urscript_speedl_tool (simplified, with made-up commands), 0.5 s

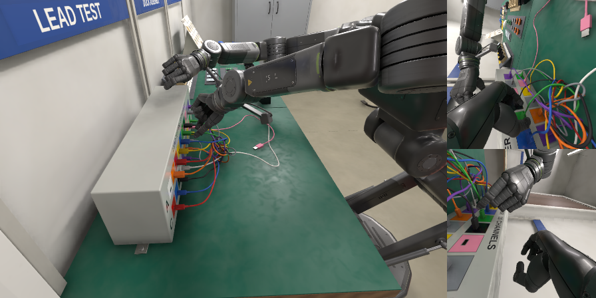R -183 237 670, -83 42 -36, 21 -37 -90, 6, tips 17 32 106, 18 62 108, 6 43 74, -10 40 66, -21 39 59. L -79 329 582, -64 77 -2, 4 0 -100, 17, tips 15 -25 124, 15 -71 125, 7 -44 72, -10 -40 65, -22 -40 58. Base. Camera 431, -1 56 83, 100 2 0

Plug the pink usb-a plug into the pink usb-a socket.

right: speedl(in_tool([0.000, 0.000, -0.001, 0.00, 0.00, 0.00]), a=5)
right: rq_move(239)
right: set_thumb([0.000, 0.000, 0.000])
right: set_index([0.000, 0.000, 0.000])
right: set_middle([0.000, 0.000, 0.000])
right: set_ring([0.000, 0.000, 0.000])
right: set_little([0.000, 0.000, 0.000])
left: speedl(in_tool([0.035, -0.008, -0.089, -0.28, -0.03, -0.30]), a=5)
left: rq_move(216)
left: set_thumb([0.000, 0.000, 0.000])
left: set_index([0.000, 0.002, 0.001])
left: set_middle([0.000, 0.000, 0.004])
left: set_ring([0.000, -0.001, 0.002])
left: set_little([0.000, 0.000, 0.002])
set_base([-0.001, 0.000, 0.000])
